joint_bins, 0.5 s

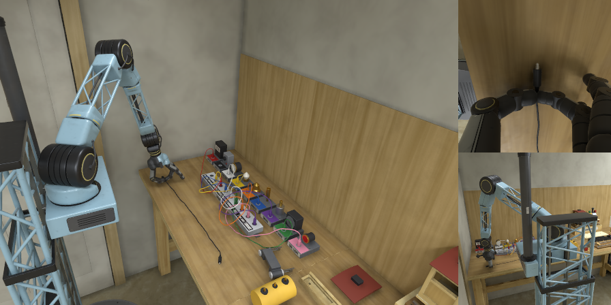R joints -58 52 -9 115 -26 10 77, 480 425 12, 21 -5 -98, 98 3 20, 0, tips 0 -7 158, 30 94 176, 0 12 160, -30 95 176. Torso joints 664. Base. Camera 112 -981 973, 42 77 -47, 89 -46 5

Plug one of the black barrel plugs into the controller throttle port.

128 129 128 127 128 128 128 1 128 127 129 128 128 128 128 129 129 128 129 128 128 128 128 128
